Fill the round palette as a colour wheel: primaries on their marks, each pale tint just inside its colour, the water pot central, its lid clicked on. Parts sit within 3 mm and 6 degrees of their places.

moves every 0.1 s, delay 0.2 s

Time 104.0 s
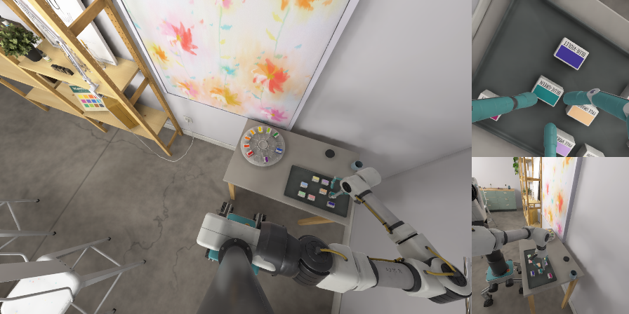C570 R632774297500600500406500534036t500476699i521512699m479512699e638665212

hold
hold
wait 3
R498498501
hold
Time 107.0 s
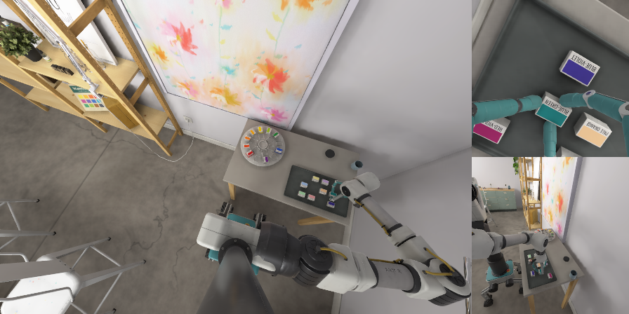C570 R634780295500600500407500536025t500482698i517509699m482510699e638666212

R484476515500496500500
R474480529500494500500
R465486540500493500500e503510534
R460491546499493500500e501516546
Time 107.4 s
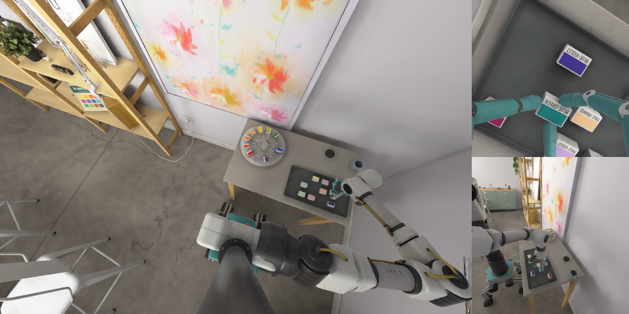C570 R632773297500600500406500534025t500482698i517509699m483510699e638665212

R459495547499493500500e499517549
R458497547500493500500e496518550
R458498547501493500500
R458498547501492500500
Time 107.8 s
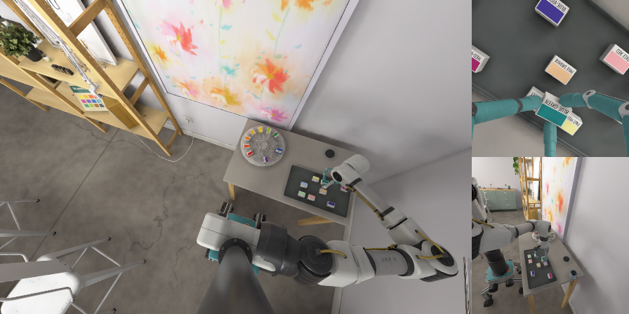C570 R619770313500600500403500526025t500482698i517509699m483510699e639671227

R458499547500492500500
R458499547500492500500
R458499547501493500500
R458498547501493500500i486494496e479509552
